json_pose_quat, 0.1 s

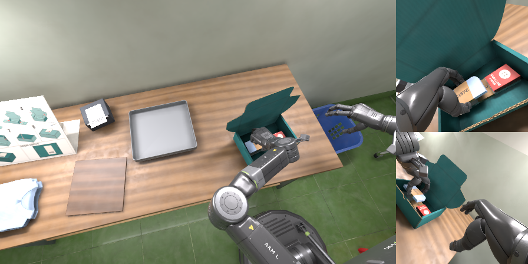R 466 -232 192, 37 17 -91, 83 38 41, 83, tips 15 -2 124, 24 96 126, 6 96 125, -10 40 66, -21 39 59. L 545 34 63, 4 0 -100, -100 0 -4, 48, tips 15 -16 124, 24 -79 125, 6 -79 126, -10 -43 56, -22 -42 51. Base. Camera 317 406 910, 41 -15 -90, -39 -92 -3
{"right": {"position": [0.466, -0.232, 0.192], "rotation": [0.111, 0.528, 0.823, 0.177], "gripper": 0.083, "thumb": [0.015, -0.002, 0.124], "index": [0.024, 0.096, 0.126], "middle": [0.006, 0.096, 0.125], "ring": [-0.010, 0.040, 0.066], "little": [-0.021, 0.039, 0.059]}, "left": {"position": [0.545, 0.034, 0.063], "rotation": [0.015, -0.707, 0.707, -0.013], "gripper": 0.048, "thumb": [0.015, -0.016, 0.124], "index": [0.024, -0.079, 0.125], "middle": [0.006, -0.079, 0.126], "ring": [-0.010, -0.043, 0.056], "little": [-0.022, -0.042, 0.051]}, "base": [0.000, 0.000, 0.000]}

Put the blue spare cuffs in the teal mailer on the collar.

{"right": {"position": [0.466, -0.232, 0.193]}, "left": {"position": [0.545, 0.033, 0.045], "rotation": [0.005, -0.707, 0.708, -0.005], "gripper": 0.034, "thumb": [0.016, -0.026, 0.123], "index": [0.024, -0.074, 0.125], "middle": [0.007, -0.075, 0.124], "ring": [-0.011, -0.043, 0.056]}}
